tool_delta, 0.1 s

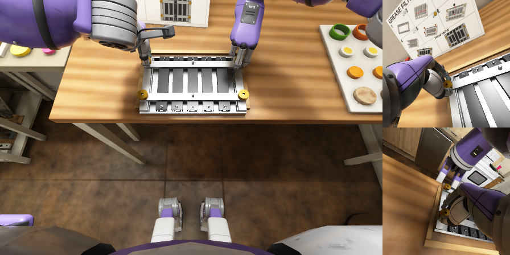R 138 383 352, 0 100 0, -22 0 -97, 18, tips 15 27 124, 24 59 125, 6 62 125, -11 43 56. L -126 383 356, 0 100 0, 21 0 -98, 19, tips 15 -28 124, 24 -61 125, 6 -63 125, -10 -43 56. Base. Head 0 69. Camera 434, 0 93 36, 100 0 0

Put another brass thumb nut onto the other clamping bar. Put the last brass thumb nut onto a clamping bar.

R499500501500500539485t500521493i498490496m500489495r500500500 L500500501500500538485t502479493i499509497m500509496r500500500 B500500500
